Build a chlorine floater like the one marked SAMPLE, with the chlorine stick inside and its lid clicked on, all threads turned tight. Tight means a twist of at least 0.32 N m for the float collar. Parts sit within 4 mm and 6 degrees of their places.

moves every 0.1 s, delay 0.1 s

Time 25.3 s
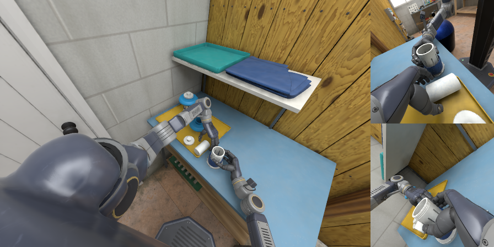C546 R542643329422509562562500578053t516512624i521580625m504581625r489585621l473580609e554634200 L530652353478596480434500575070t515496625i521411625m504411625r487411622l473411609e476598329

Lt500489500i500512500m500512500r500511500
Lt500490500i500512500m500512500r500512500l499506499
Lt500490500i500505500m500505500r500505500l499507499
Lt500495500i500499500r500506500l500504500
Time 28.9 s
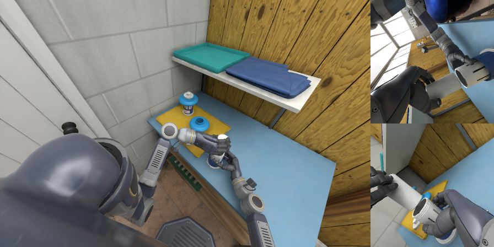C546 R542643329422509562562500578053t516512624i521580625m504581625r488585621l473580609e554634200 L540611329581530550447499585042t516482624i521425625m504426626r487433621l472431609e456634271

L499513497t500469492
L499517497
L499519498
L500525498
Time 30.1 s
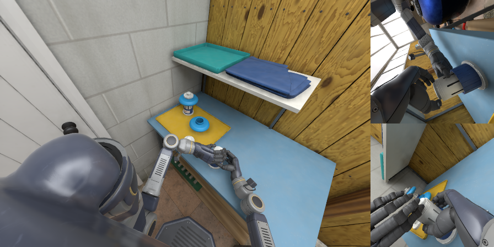C546 R542643329422509562562500578053t516512624i521580625m504581625r488585621l473580609e554634200 L540629328581530550447500585046t516485625i522424625m504424626r487432621l472430609e461634259

L500500499t500508500i500492500m500492500r500486500l501487500
Lt500505500r500487500
hold
Ll500496499
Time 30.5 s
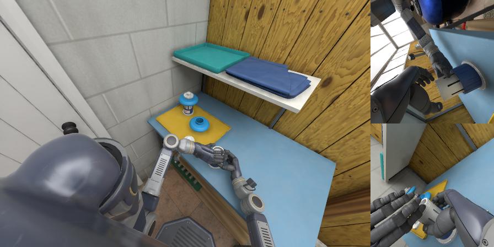C546 R542643329422509562562500578053t515512624i521580625m504581625r488585621l473580609e554634200 L540629328581530550447500585060t515492625i521416625m504416626r487417621l473416610e461634259

Lt500499500
hold
hold
Rt501537490r501494500l499497500 L499489504493494501500
L498480510486486503500t500504500i500496500m500496500r500495500l500496500
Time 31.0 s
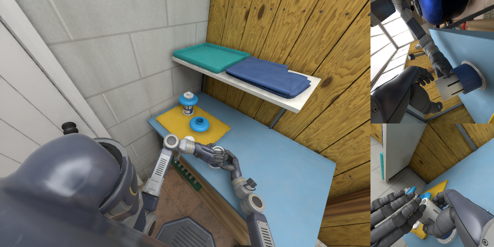C546 R542643329422509562562500578053t515512624i521580625m504581625r488585621l473580609e554634200 L540630328581530550447500585060t515491625i521416625m504416626r487416621l473413609e461634259

L496481521480480504500t500506500i500494500m500494500r500493500l500495499
Rl500496501 L494487533476476505500
L492495542474474505500
L491502548474473505500e485496543
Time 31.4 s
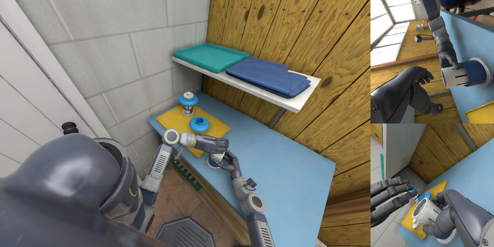C546 R542643329422509562562500578053t515512624i521580625m504581625r488585622l472580609e554634201 L538623338563550559426517565070t515496625i522410625m504410626r487410621l473410609e458634267

Rm500489497l500498500 L491506550474473505500e485492549
L490507552474473505500l499496499
L490507552474474505500
L490507553474474505500
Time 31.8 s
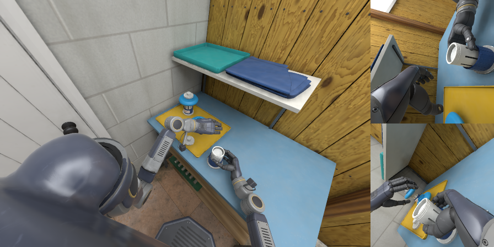C546 R542643329422509562562500578053t515512624i521580625m504581625r488585622l472580609e554634200 L534626357538574556408527528072t515496625i522410625m504410626r487409621l473411609e453631287

L490508553474473505500
Rt502538490l500497500 L490509553474473505500
L490509549474474505500
L491510543476476505500
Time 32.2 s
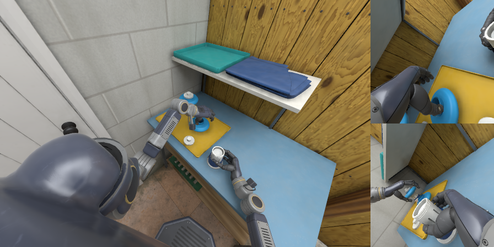C546 R542643329422509562562500578053t515512624i521580625m504581625r488585622l472580609e554634200 L528631382511595528405519475072t515497625i522410625m504410626r487409621l473408608e455621309

L493512531482481504500
L495513518488488503500
L497511507494494502500
L499506501497497501500
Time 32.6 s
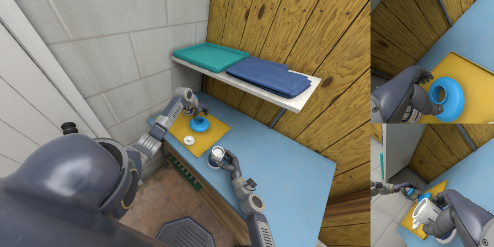C546 R542643329422509562562500578053t515512624i521580625m504580625r488585622l472580609e554634200 L525636395501600502416502446072t515497625i522410625m504410626r487409621l473408608e460610322

L500503499
hold
hold
hold
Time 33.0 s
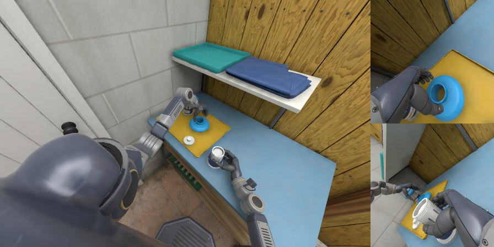C546 R542643329422509562562499578053t515512624i521580625m504581625r488585622l472580609e554634200 L525638396500600499417500444072t515497625i522410625m504410626r487409621l473408608e461609322

L499507499501500500500
L499515498t500497500i499504500m500504500r500505500l500504501
L499517498t500489500i499512500m500512500r500513500l500512501
L500514499t500489500i500512500m500512500r500513500l500513501
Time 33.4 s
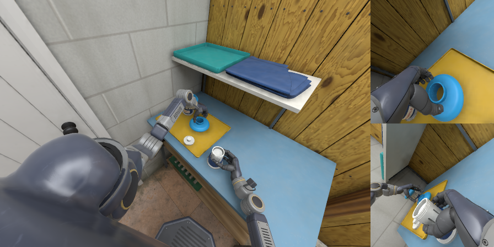C546 R542643329422509562562500578053t515512624i521580625m504581625r488585622l472580609e554634200 L525641396500600500417500444071t515496625i521411625m504411626r487410621l473409609e461611321

L500508499t500490500i500511500m500511500r500506500l500506500
Li500502500m500501499r500503500l500502500
Rt503538490l500496500 Lt501475496i499510498m500504498
Lt503459489i499519496m501509497
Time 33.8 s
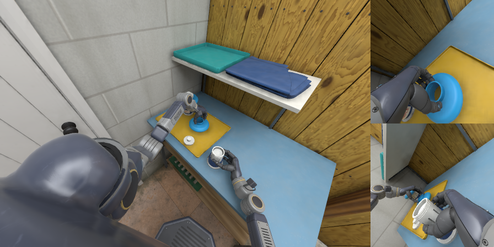C546 R542643329422509562562499578053t515512624i521580625m504581625r488585622l472580609e554634200 L525645396500600501417501444054t515489625i521421626m504420626r487421621l473420609e461612320

Lt504455486i499523495m501512497
Lt504455484i499528493m501517496r500502500l500502500
Lt504456485i499528494m501518496r500505500l500505500
Lt504458486i499527494
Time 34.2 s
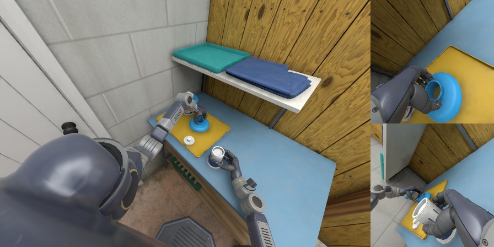C546 R542643329422509562562499578053t515512624i521580625m504581625r488585622l472579609e554634200 L525645396500600500417500444051t515485624i521420625m504419625r487423621l473421609e461612320

L500498498500499500500t503464490i500523496m501516497
L501487496500496500500t503468491i500520496m501514497r501504499
L502472492500492500500t502472493i499518497m501513497
L504460484500487500500t501475495i499516498m500512498r500502500
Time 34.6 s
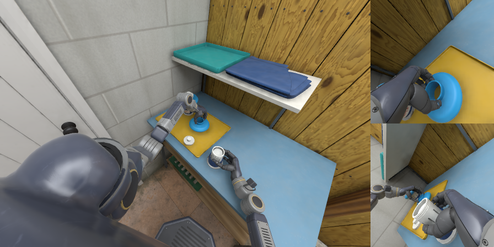C546 R542643329422509562562499578053t516512624i521580625m504580625r488585622l472579609e554634200 L525643395500600500419500442051t516485625i522420625m504419625r487427621l473426609e461612320

L507456474500483500500t501476495m500511498
L510461463500476500500
L512469456500470500500t501476496e510507493
L514478450500469500500t501473495i499517498m501511498r501502500
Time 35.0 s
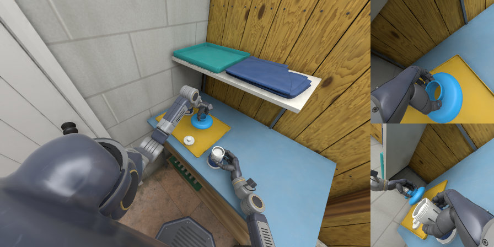C546 R542643329422509562562499578053t516512624i521580625m504580625r488585622l472579609e554634200 L527626385500600500437500423052t516486624i522420625m504420625r487428621l473426609e462614318

L514484447500470500500t501469493i499519497m501512498
L514487446499470500500t502467492r500501500
L514488449499472501500
Rm500489498l501496501 L510492464500481501500
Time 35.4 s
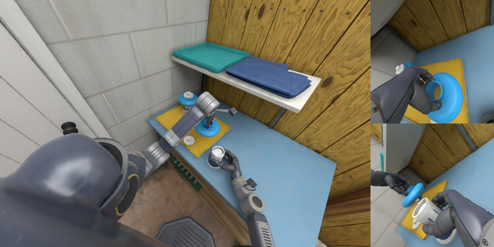C546 R542643329422509562562499578053t516512624i521580625m504580625r488585622l472579609e554634200 L533619364501600501478501403051t516487624i522421626m504420626r488428622l473426609e470617314

L505496480500490501500t501469493
L502498489499494501500
Rl501498500 L502498491499495500500
L503497490499496500500t501471494i498517497r501500500e511501494
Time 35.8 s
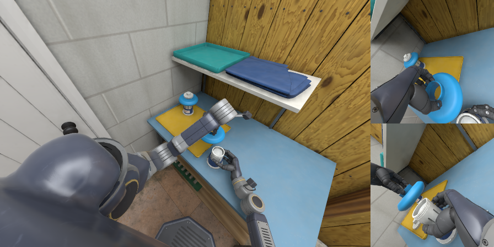C546 R542643329422509562562499578053t516512624i521580625m503580625r488585622l473579609e554634200 L535617353500600501498501400051t516487624i522421626m504420626r487428622l473426609e477616313

L506493490501496499500e521505484
L509490491502496498500e534511468
L504496490500495500500e540514453
L497504488498495502500e531510456
